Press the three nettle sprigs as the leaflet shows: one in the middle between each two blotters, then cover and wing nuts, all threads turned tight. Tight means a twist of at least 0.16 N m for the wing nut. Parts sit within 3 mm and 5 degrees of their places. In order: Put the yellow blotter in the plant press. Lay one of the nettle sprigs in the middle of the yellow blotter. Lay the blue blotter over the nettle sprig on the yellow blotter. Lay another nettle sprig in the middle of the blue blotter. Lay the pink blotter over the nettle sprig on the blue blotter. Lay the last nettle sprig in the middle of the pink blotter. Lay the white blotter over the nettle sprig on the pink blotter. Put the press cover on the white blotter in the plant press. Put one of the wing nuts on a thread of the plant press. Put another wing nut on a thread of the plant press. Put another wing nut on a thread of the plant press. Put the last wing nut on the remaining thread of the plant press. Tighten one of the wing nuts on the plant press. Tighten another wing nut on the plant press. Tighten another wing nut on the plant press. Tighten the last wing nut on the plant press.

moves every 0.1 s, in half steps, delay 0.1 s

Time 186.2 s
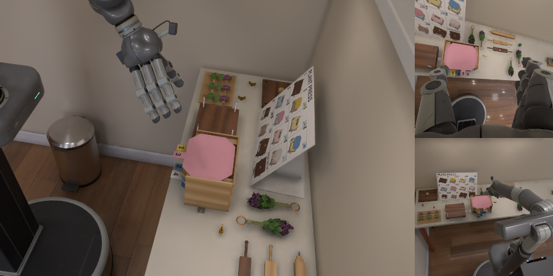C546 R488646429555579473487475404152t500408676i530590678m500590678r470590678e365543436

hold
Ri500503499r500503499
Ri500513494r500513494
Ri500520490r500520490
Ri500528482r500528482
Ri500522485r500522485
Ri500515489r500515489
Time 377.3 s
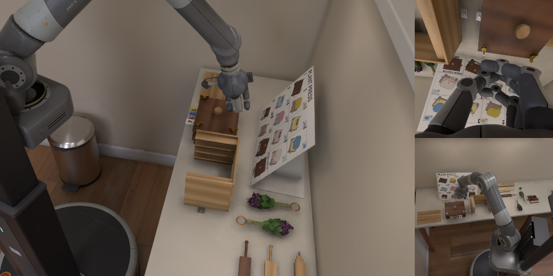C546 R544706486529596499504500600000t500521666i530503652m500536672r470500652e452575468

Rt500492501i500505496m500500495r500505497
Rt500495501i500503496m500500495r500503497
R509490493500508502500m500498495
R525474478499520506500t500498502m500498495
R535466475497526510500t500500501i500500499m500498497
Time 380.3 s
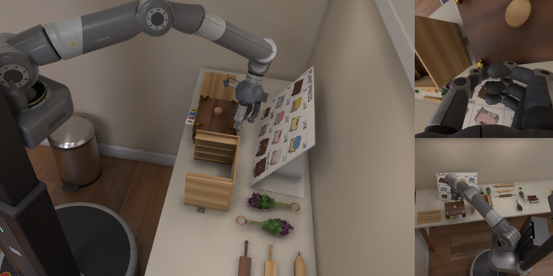C546 R548725485483593468544536582000t500504675i530514632m500514632r470514633e471621483

R454500489t500496502
R452500519t500496502
R463500540t500496502
R483500551t500497501
R509500549500500502500
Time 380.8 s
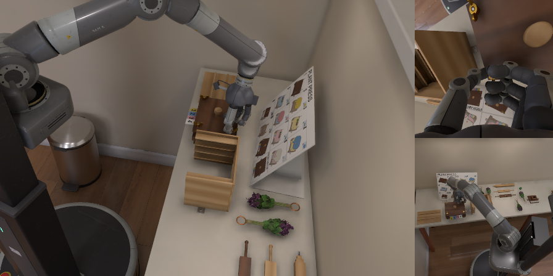C546 R539726483484593468544536582000t500500676i530514632m500514632r470514633e467610485

R533500534
R544500508t500503499
R546500481t500504498
R536500458t500504498
R518502443
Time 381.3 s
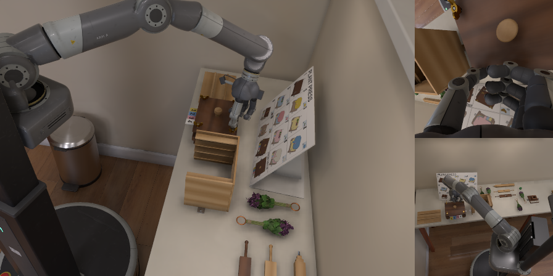C546 R544726491483593468544536582000t500497677i530514632m500514632r470514633e471622486

R490504445
R466502463
R454500491
R450500519t500497502
R463500540t500496502
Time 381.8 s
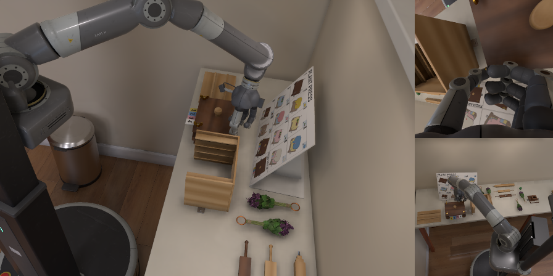C546 R542726480483593469544536582000t500503674i530514632m500514632r470514633e470613483

R485500551
R509500549
R533502534
R544500508t500503499
R546500481
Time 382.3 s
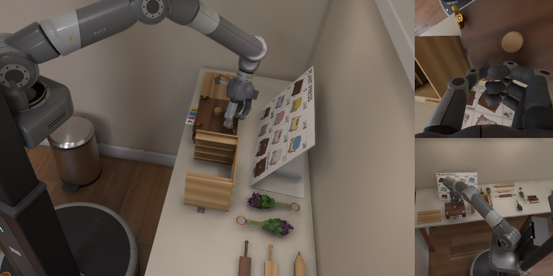C546 R541726491483593468544536582000t500497677i530514632m500514632r470514633e468617487

R534500459t500504499
R516502443t500503499
R492504445
R466502463t500498501
R452500491t500497501
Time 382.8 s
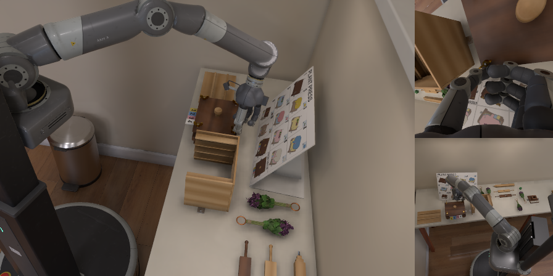C546 R547726483483593468544536582000t500503675i530514632m500514632r470514633e472620482

R450500519t500496501
R463500540
R485500551t500497501
R509500549
R533500534t500501500
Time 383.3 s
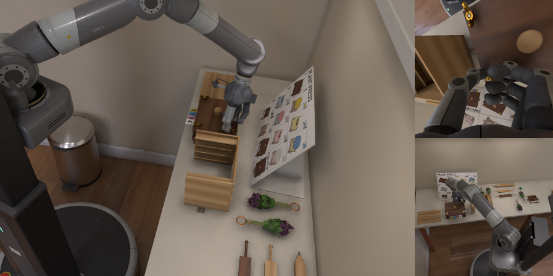C546 R538726487483593468544536582000t500498677i530514632m500514632r470514633e467612486

R546500507t500503499
R545502479
R534500459t500504498
R516502443t500503499
R490504445
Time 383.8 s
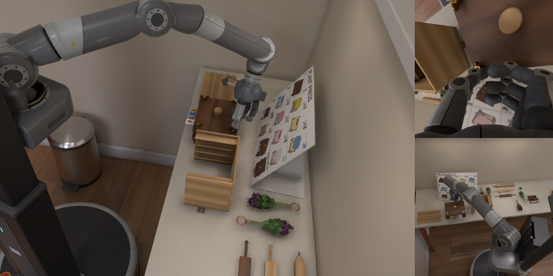C546 R546726489483593468544536582000t500500676i530514632m500514632r470514633e471623484

R466502463t500498501
R456500490t500497502
R458500514t500496502
R472500532
R493500546t500497501
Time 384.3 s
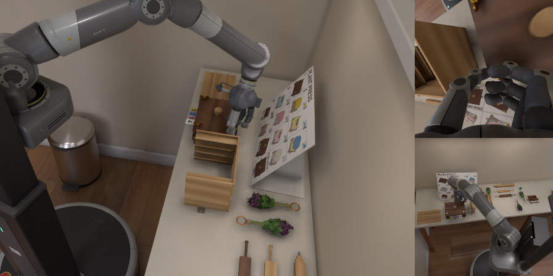C546 R540726481483593468544536582000t500501676i530514632m500514632r470514633e469612483

R501500561
R503500574t500505497
R500502571t500511496
R494502555t500522492
R489500546t500530490
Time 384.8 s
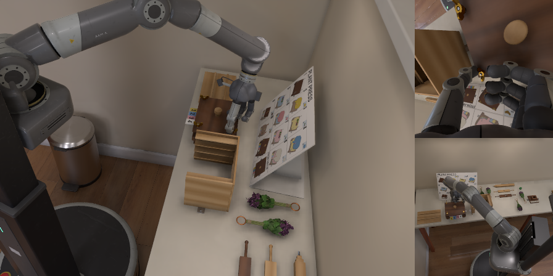C546 R542726489484593467544537582016t500475684i530514632m500514632r470514633e469618487

Rt500535487
R486500542504502501500t500538486
R481500521t500541483
R469500484t500544482
R469502484t500542480
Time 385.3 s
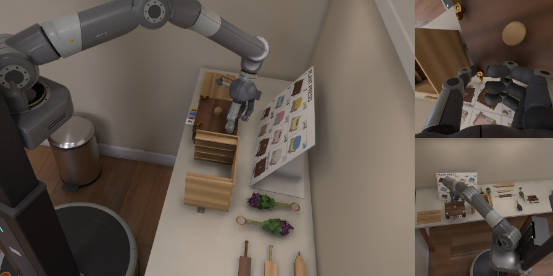C546 R542726490484593466542537582017t500474685i530514632m500514632r470514633e468617487

R485500522t500532482
R497500559t500527483
R501500579t500527482
R499500579t500530481
R494500570t500537479
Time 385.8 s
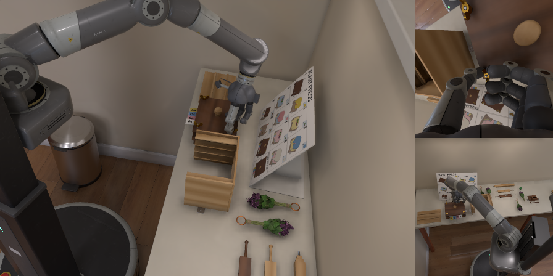C546 R541726486484593466544538582001t500490680i530514632m500514632r470514633e469616487

R491500562t500541477
R491500560t500544475
R489500560t500545475
R483500539t500545474
R472500502
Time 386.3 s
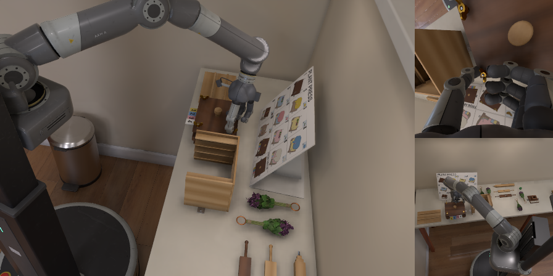C546 R541726488484592466543538582008t500483682i530514632m500514632r470514633e469618487

R472500500t500543473
R485500537t500534475
R496498569t500528477
R501498587
R499498587t500531477
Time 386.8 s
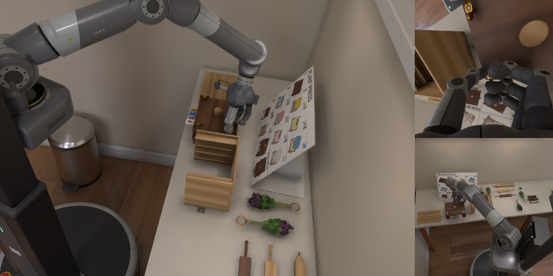C546 R540727485483593466544538581000t500494677i530514632m500514632r470514633e468614486

R493498578t500534478
R488498572t500537477
Rt500539477
Rt500540477
R484500545
